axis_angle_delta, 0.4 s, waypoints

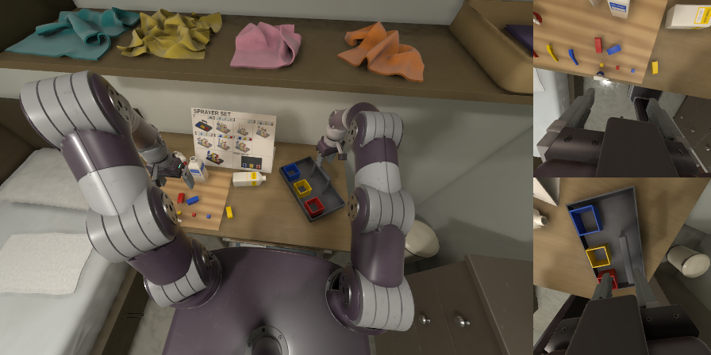R 574 -177 212, -2 1 -100, 50 -87 -2, 40. L 354 367 291, 0 0 -100, 0 -100 0, 94. Base. Camera 14 8 903, 55 6 -84, 11 -99 0

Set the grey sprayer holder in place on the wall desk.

right position: 0.7 -0.7 -2.0; rotation: -0.22 -0.37 0.90 2.0
left position: -0.1 0.1 0.0; rotation: -0.96 -0.29 0.02 0.1
base: 0.0 0.0 0.0
